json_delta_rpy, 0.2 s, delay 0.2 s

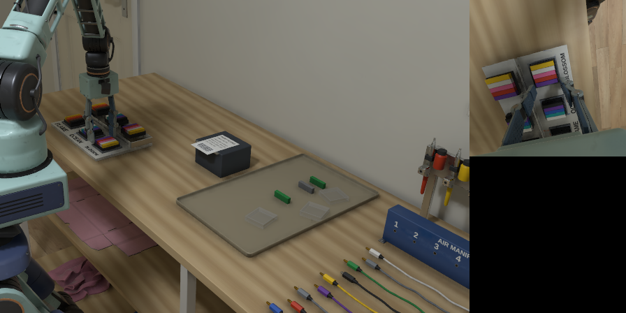R 392 419 809, 0 0 -100, -100 -9 0, 57. Base. Camera -224 -1047 1533, 54 71 -45, 81 -58 6

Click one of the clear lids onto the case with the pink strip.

{"arm": {"position": {"x": 0.3, "y": -1.3, "z": 12.8}, "grip": 0.49}}
